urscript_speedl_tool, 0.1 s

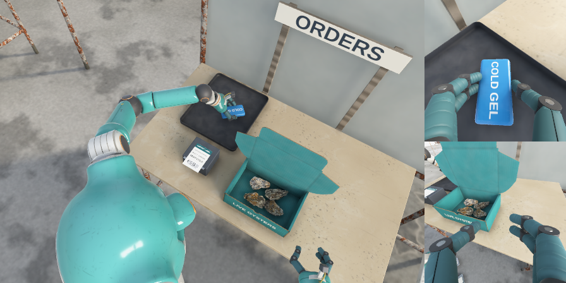R 366 1026 193, 15 50 85, 98 0 -18, 50, tips 0 -34 145, 12 33 147, -12 33 147. L 160 1181 852, 61 77 20, 19 10 -98, 51, tips 0 35 146, 12 -31 147, -12 -35 147. Base. Camera 2031, 5 86 50, 100 -5 0

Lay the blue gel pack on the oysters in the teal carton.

speedl(in_tool([0.000, 0.000, 0.000, 0.00, 0.00, 0.00]), a=5) # right
rq_move(154) # right
set_thumb([0.000, 0.000, 0.000]) # right
set_index([0.000, 0.000, 0.000]) # right
set_middle([0.000, 0.000, 0.000]) # right
speedl(in_tool([-0.002, 0.156, -0.172, -0.14, -0.18, -0.06]), a=5) # left
rq_move(183) # left
set_thumb([0.000, 0.000, 0.000]) # left
set_index([0.000, 0.000, 0.000]) # left
set_middle([0.000, 0.000, 0.000]) # left
set_base([0.000, 0.000, 0.00])
